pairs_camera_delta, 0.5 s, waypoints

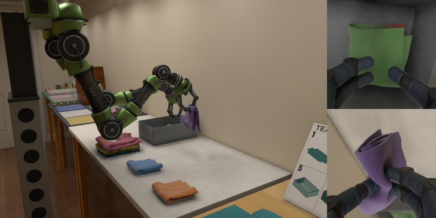R 133 -5 1351, 35 86 37, -92 39 -3, 3, tips 0 -9 141, 12 11 145, -12 12 145. L 83 42 1735, 14 95 29, 85 -26 45, 18, tips 0 17 144, 12 -18 145, -12 -17 146. Base. Camera 538, -3 -98 -21

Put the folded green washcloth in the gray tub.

R: position x=+0 y=+0 z=+0 rotation rx=-0.1 ry=-0.1 rz=-0.1 grip=-3 thumb thumb_x=+0 thumb_y=+22 thumb_z=-13 index index_x=+0 index_y=-20 index_z=-9 middle middle_x=+0 middle_y=-21 middle_z=-10 | L: position x=+23 y=+49 z=+6 rotation rx=+2.1 ry=+1.2 rz=-1.9 grip=-15 thumb thumb_x=+0 thumb_y=-2 thumb_z=+1 index index_x=+0 index_y=+3 index_z=+0 middle middle_x=+0 middle_y=+3 middle_z=+0 | base forward=+0 left=+0 turn_left=+0.0
